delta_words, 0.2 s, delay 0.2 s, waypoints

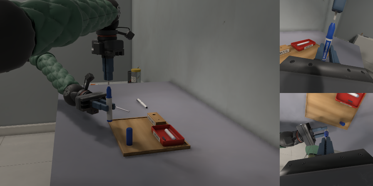R -103 193 924, 1 100 -1, 71 -2 -70, 4. L -104 299 926, 71 0 -71, -71 0 -71, 18. Camera 411, 0 26 97, 100 -1 0

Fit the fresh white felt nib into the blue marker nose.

R down 2 tipaway 1 close 3 L up 1 away 1 tipaway 0 close 18
